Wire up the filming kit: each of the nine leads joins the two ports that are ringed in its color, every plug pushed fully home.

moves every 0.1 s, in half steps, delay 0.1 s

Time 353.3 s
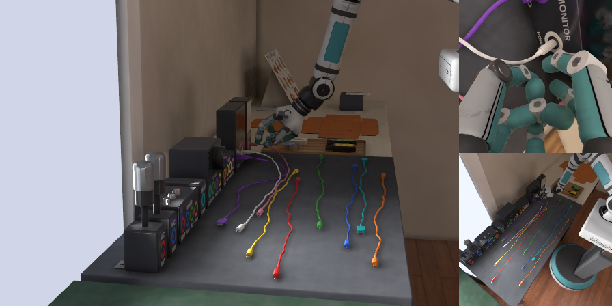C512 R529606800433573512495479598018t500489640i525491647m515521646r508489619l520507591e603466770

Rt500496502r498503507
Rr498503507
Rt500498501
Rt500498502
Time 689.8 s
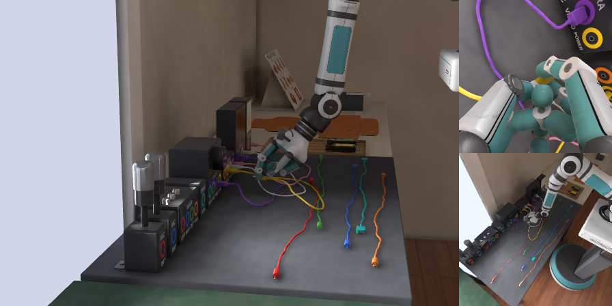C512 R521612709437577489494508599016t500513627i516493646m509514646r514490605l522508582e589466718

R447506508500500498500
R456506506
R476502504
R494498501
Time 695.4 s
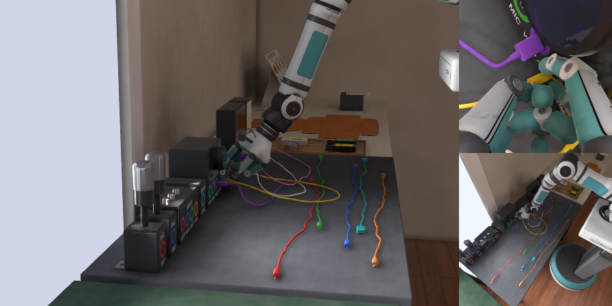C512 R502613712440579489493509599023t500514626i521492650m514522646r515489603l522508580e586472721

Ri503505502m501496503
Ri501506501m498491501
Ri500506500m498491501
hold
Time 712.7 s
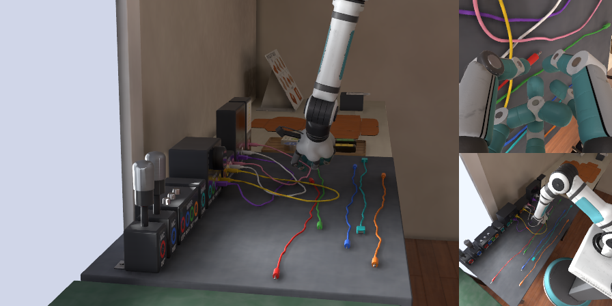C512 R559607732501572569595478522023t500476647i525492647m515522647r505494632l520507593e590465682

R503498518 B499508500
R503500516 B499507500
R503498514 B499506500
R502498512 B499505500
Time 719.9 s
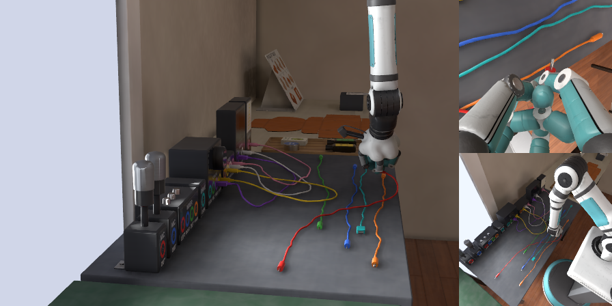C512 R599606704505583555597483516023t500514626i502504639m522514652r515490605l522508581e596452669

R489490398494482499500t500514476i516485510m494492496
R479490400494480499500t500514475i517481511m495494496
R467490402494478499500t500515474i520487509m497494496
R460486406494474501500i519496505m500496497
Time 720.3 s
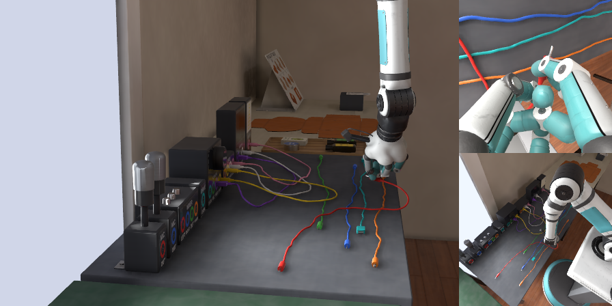C512 R594604681498585552594484531019t500513625i518485650m519508648r515490604l522508581e599449649

R453484411494472501500t500515476i503506499
R449484414496470499500t500515477i493510496m501500500
R442484417498468498500i490508496
R439484422498466500500t500515476
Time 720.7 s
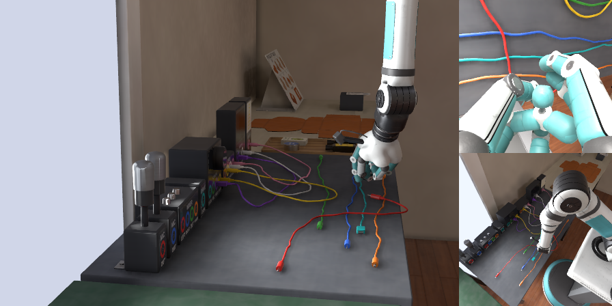C512 R584601664488586549586484549019t500513626i521491649m520506647r515490604l522508581e603446639

R437484422500464500500t500514475i496503498
R435486425500464500500t500514474
R435488425500464502500
R435492427500464502500t500515477
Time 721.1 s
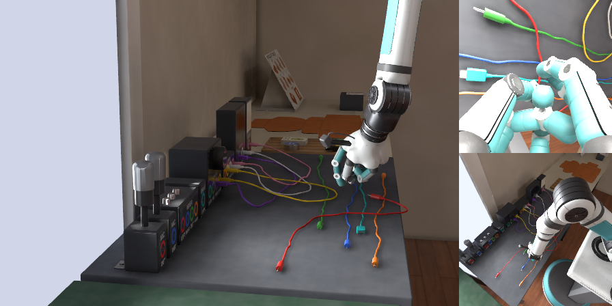C512 R569598647476586544570484570020t500513625i516494647m521507647r515490604l522508580e607445631

R436498429500464502500
R436502431501464504500
R436504433501464504500t500514476
R439508434503464504500t500514475
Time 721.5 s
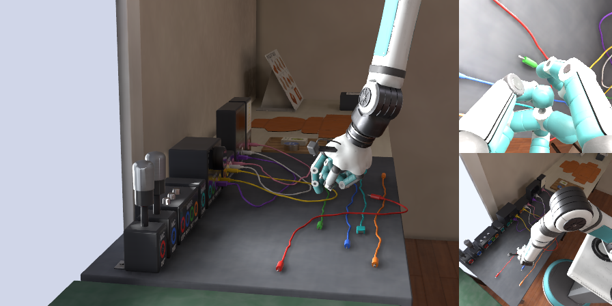C512 R552599629462585536546484587020t500514626i516494647m521507647r515490604l522508580e607450624

R438512438503464506500t500514474
R436514443501464506500
R432516450501464506500t500514477i500501500
R425518459501464506500
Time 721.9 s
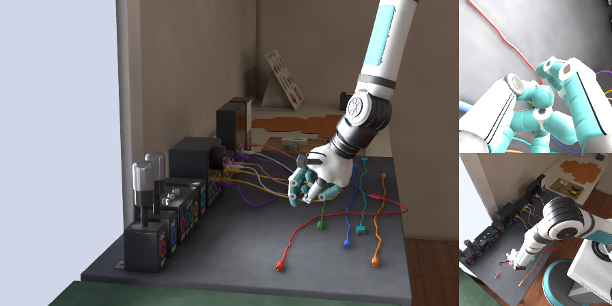C512 R540602617452583528525483595020t500514625i516494647m521507647r515489603l522508580e605455621

R419524470501466508500
R415528483501468508500t500514476
R416526496501472506500t500514475
R419522503499480504500
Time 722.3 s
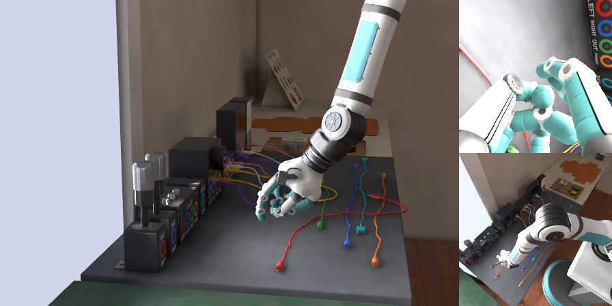C512 R519608610442580515499481598020t500514625i516494647m521507647r515490603l522508580e596467622

R427516510498488502500
R433512513t500514477
R437510512500496500500
R441510513
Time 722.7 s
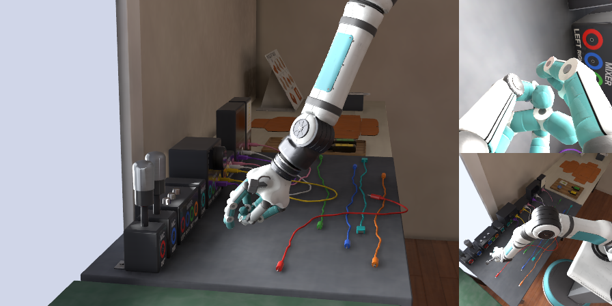C512 R503612612441580511493481598020t500514625i516494647m521507647r515489603l522508580e591475627

R448508514498500498500t500514476
R456504512t500514475
R473502507
hold
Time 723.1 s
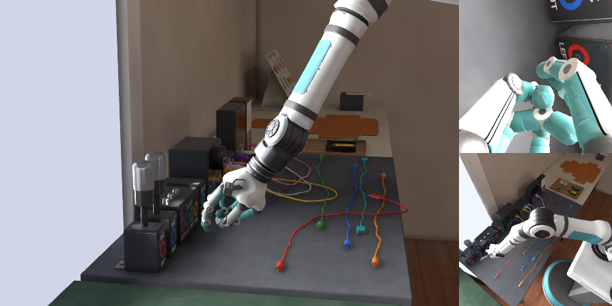C512 R494614614442581511493482598020t500514624i516494647m521507647r515489603l522508580e588481629

Rt500514477
hold
R502496502500500500500t500507492i507499500m497508500r496495503
Rt500481517i509498500m496515500r493499511
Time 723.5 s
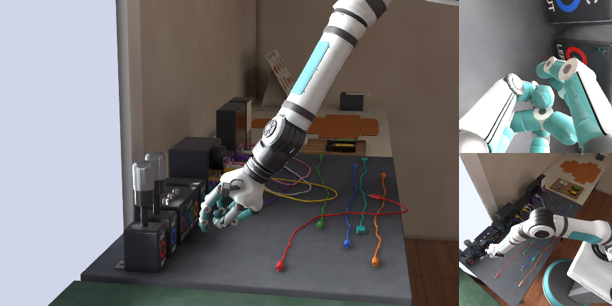C512 R493614614442581511493482598020t500513626i517494647m520509647r515489604l522508580e588481629

Rt500480512m496513500r493499511
Rt500480510m498508499r494501511
Rt500479507r498501508
Ri501500500r499502507
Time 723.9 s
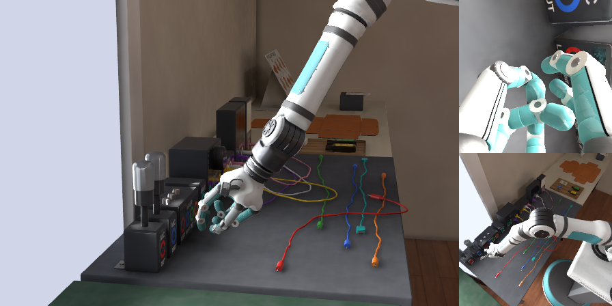C512 R493614614442581511493482598016t500492639i524492647m516521647r508489618l521507591e588481629

Rr498502507
Rr498502507
Rt500498501r498503507
Rt500498501r499502505
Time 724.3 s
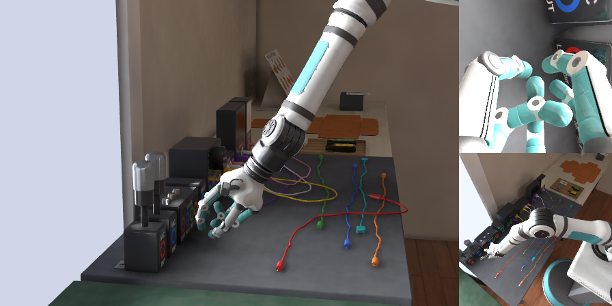C512 R493614614442581511493482598022t500479644i525492647m515521646r505492629l520507593e588481629

Rt500497502
Rt500497502
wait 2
R512484500500498500500
R524466498500496500500
R531464492500488502500
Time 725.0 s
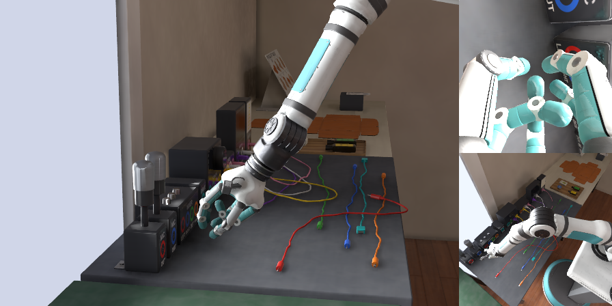C512 R495610614442581510491482598024t500476646i525492647m515522646r505493631l520507593e589477629

R535474489501478504500
R534484487500472502500
R530490488500472502500
R526494489498472502500
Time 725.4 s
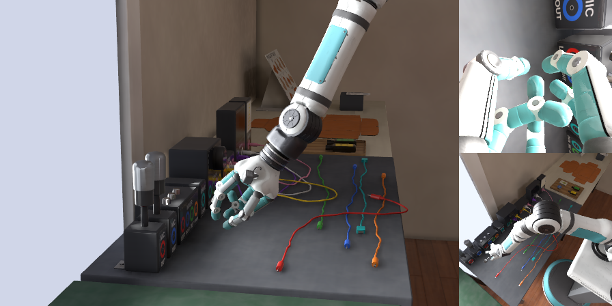C512 R501607611440580501476481595024t500476646i525492647m515522646r505493631l520507593e591471630

R524496489498472502500
R524496489500472502500
R524494487500472502500
R526494485499470504500
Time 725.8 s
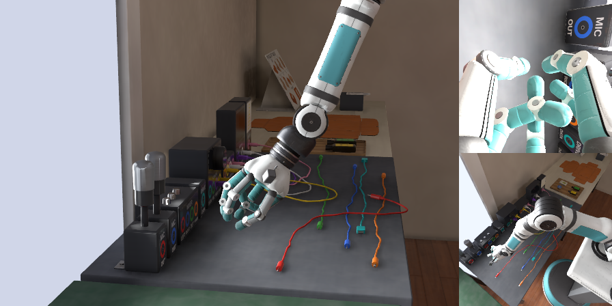C512 R506606608440579488458481588024t500476646i525492647m515522646r505493631l520507593e592468632

R528496485499468504500
R528496485498464502500
R527496483498462502500
R529498482496462503500
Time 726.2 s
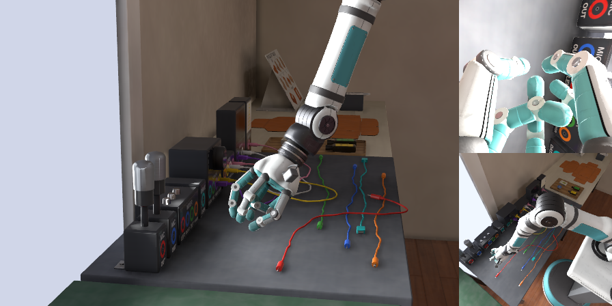C512 R513606603443577471435480573024t500476646i525492647m515522646r505493631l520507593e592466635

R529498482496462503500
R529500482496462503500
R529500480498462502500
R529502480498462502500
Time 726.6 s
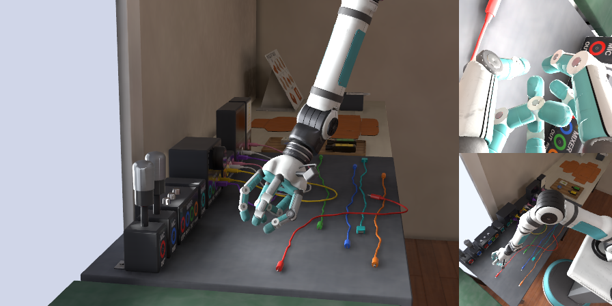C512 R518606599451575457420480556024t500476646i525492647m515522646r505493631l520507593e591466638

R527502483496462503500
R527502483496462503500
R527502481496464503500
R525502479496464501500
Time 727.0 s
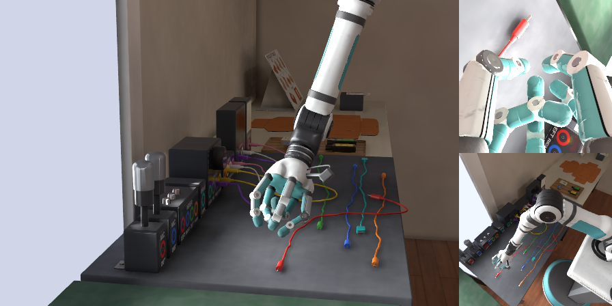C512 R524607593465573442407479529024t500476646i525492647m515522646r505493631l520507593e589468640

R523502481496466501500
R518500486496474501500
R515502491498482500500
R509500494500490500500
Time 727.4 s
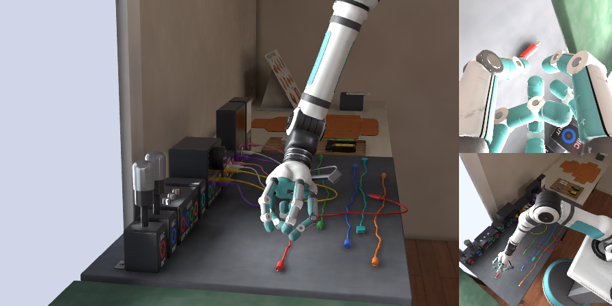C512 R528607590477572435403479510024t500476646i525492647m515522646r505493631l520507593e588471641

R504498499500496500500
hold
hold
Rt500506500r502497495
Rt500521496r506492487
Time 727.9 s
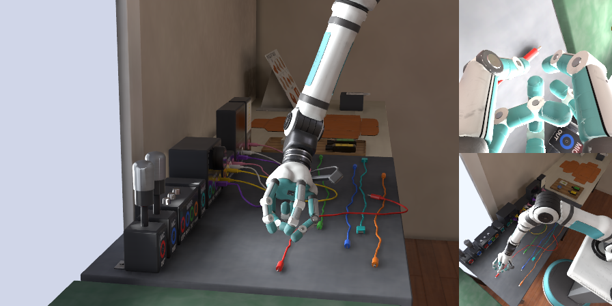C512 R529608590479572434403479508024t500476646i525492647m515522646r505493631l520507593e588471641

Rt500529484r507490485
Rt500533472r505493486
Rt500530468r503494488
Rt500525472r501494489
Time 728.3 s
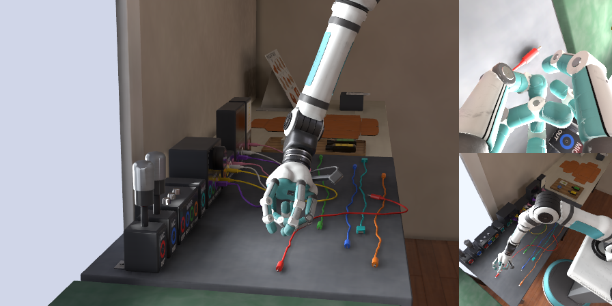C512 R529608589479572434403479508015t500502634i525492647m515522646r513488617l521507590e588471641

Rt500522471r499494489
Rt500521469r499493488
Rr499493487
Rr499493486
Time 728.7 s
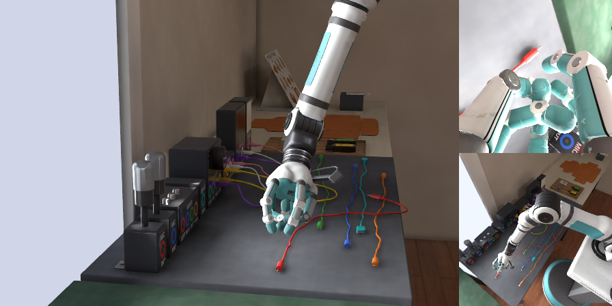C512 R529608589479572434403479508019t500509630i525492647m515522646r514489613l521507588e588471641

Rt500519473r499493486
Rt500518474r499493486
R502500500t500518474r499493485
R500512490498496500500
R496526478498490502500t500517473r499492485
R495538472498488502500t500517472r499492485
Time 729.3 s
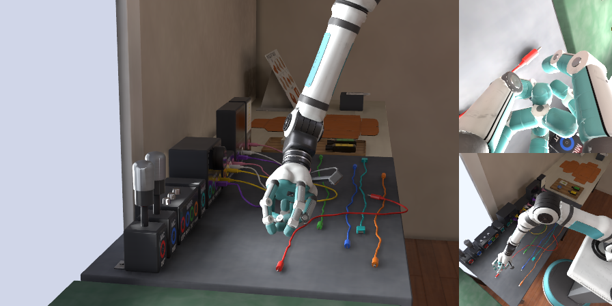C512 R528610588480572433402479506020t500511629i525492647m515522646r514491609l521508585e586475640

R495542474500490500500r499492485
R497538482500492500500t500517475
R498532490
R501528496
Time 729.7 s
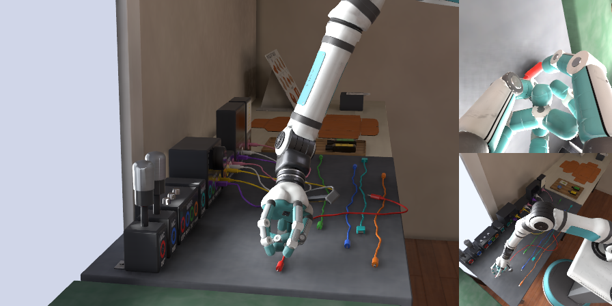C512 R527619583485572432402479499020t500511628i525492647m515522646r514491607l521508584e584485638

R502522500
R502512502t500516474
Rt500516473
Rt500516473
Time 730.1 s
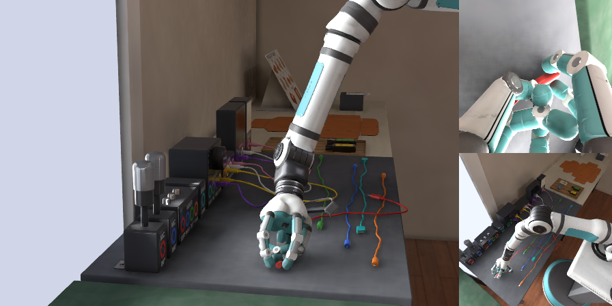C512 R527622582485571432402478499021t500512627i525492647m515522646r514491607l522508583e584488638

Rt500516475
hold
R502502502498500500500
R502502500494500501500
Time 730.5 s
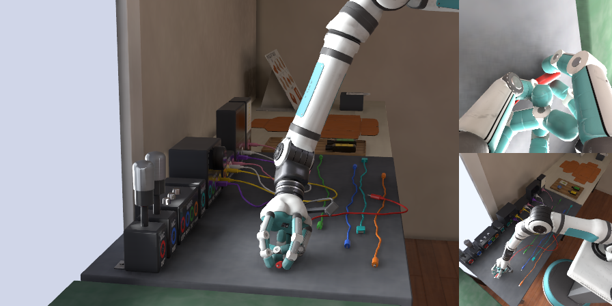C512 R527623582484571432402478499021t500512627i525492647m515522646r514490606l522508583e584488638

R502502500490500502500t500516474
Rt500516473
hold
Rt500516475
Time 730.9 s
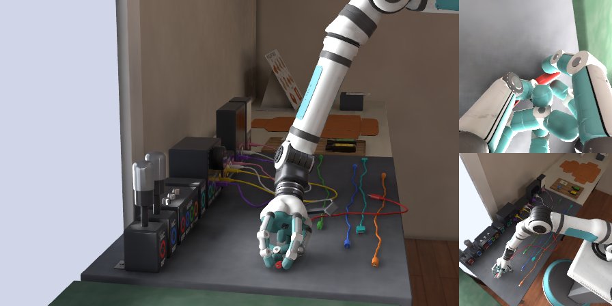C512 R527622582484568429403477500021t500512626i525492647m515522646r514490606l522508582e583489638

Rt500516476
R504504499500500500500
R502502500504500499500t500516475
R502502502506500499500t500516474
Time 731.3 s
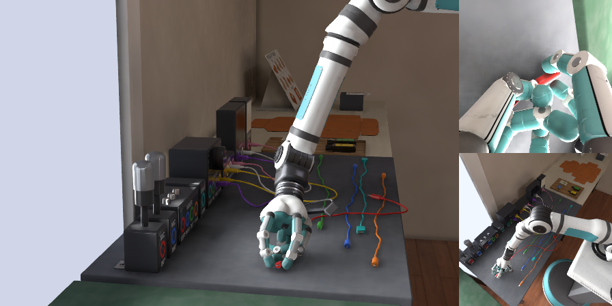C512 R527623582484569429403478500021t500512627i525492647m515522646r514490606l522508582e584489638

R502502502504500499500t500516473
hold
Rt500515476
R504500499500500500500
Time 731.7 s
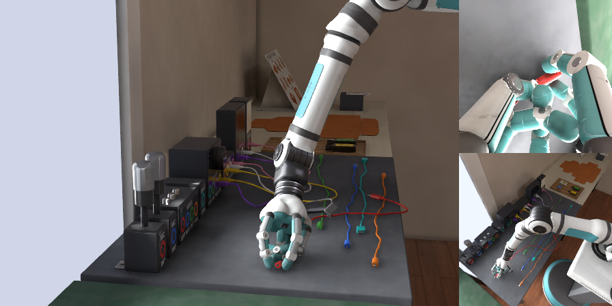C512 R527623582484571431402478499022t500513626i525492647m515522646r514490605l522508582e584488638

Ri491503500m494492501
Rt500515475
Rt500515474i491503500m495493500
Ri488504498m494492498
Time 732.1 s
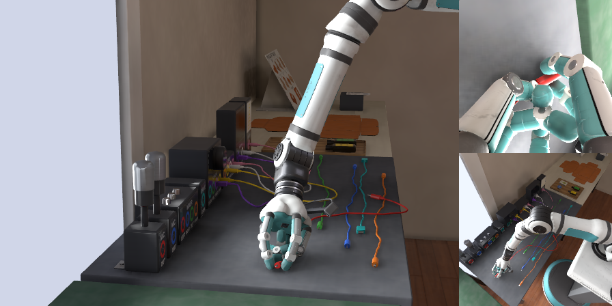C512 R527622582484571431402478499019t500513627i521493648m513518648r514490605l522508582e584488638

Ri486505496m492488495
Rt500516476i484506494m491485493
Ri482508490m491483490
Ri484509490m492483489
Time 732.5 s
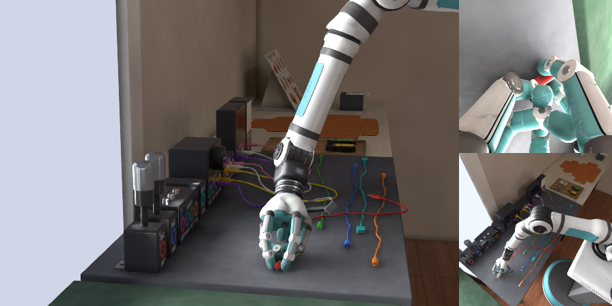C512 R527622582484570431402478499016t500512626i518493649m509515648r514490605l522508582e584488638

Ri487510491m495484490
Rt500515474i489511492m497484491r498493488
Rt500515473i491513492m498484491
R505508505t500516473i492514492m499484491
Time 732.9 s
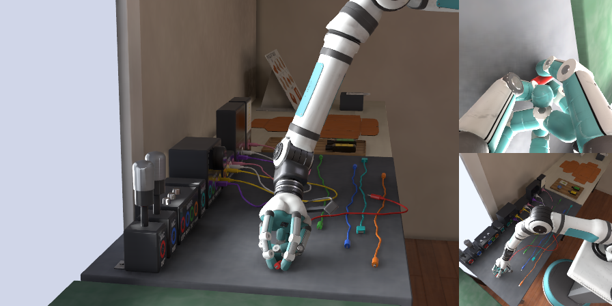C512 R527622582484570431403478499015t500513626i517492648m508514647r514490605l522508582e584488638

Rt500521470i491516492m500484491
Ri490517490m499483491
R504500501i487518489m498482491
R500486490504504499500i485518488m497481491
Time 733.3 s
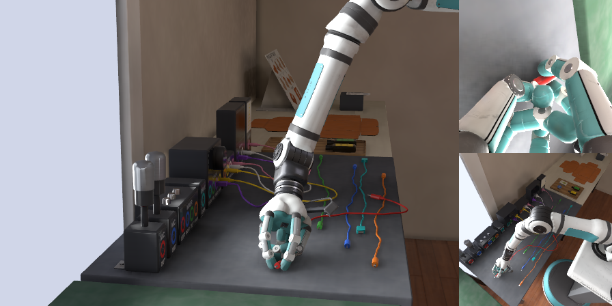C512 R527622582484571431402478499017t500514627i518494647m511515647r515491605l522508581e584488638

R494470477506512499500i485518488m498481492
R482460459506522499500
R476464450506528497500
R471472455506532497500
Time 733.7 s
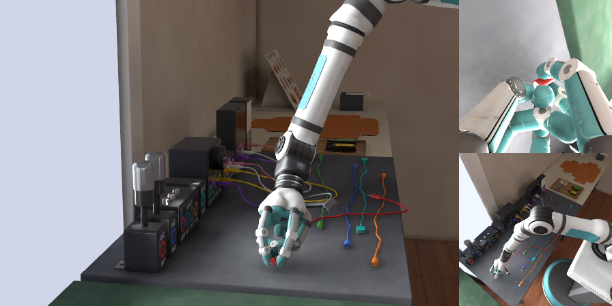C512 R523617575478573436403479510016t500515627i515495646m506515646r515491605l522508581e587482631

R467478466504536499500
R469482475504536499500
R472484481502536500500
R471486485502536500500
